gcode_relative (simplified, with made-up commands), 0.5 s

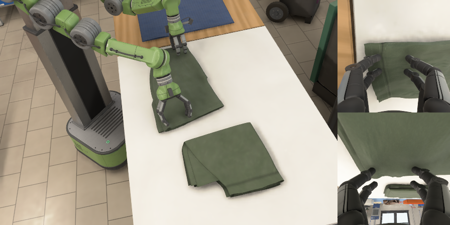R 751 -104 32, 46 -28 -84, 51 86 0, 80, tips 19 -48 147, 18 48 147, -18 48 147, -18 -48 147. L 498 253 31, 17 -12 -98, 81 -55 21, 53, tips 18 33 146, 18 -36 147, -18 -36 147, -18 33 147. Base. Camera 1362 -728 1064, -48 46 -75, 78 61 -13

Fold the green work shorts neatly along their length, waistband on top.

T1 G91 G1 X-31.4 Y14.9 Z23.6 A-0.9 B1.9 C6.3 S73.0
T1 M100 (thumb) 0.0 3.8 0.0
T1 M100 (index) 0.0 -6.0 -0.2
T1 M100 (middle) 0.0 -6.7 0.0
T1 M100 (ring) 0.0 6.7 0.0
T2 G91 G1 X-5.4 Y9.2 Z11.2 A0.2 B2.6 C0.9 S50.6
T2 M100 (index) 0.0 3.3 -1.1
T2 M100 (middle) 0.0 4.2 -0.2
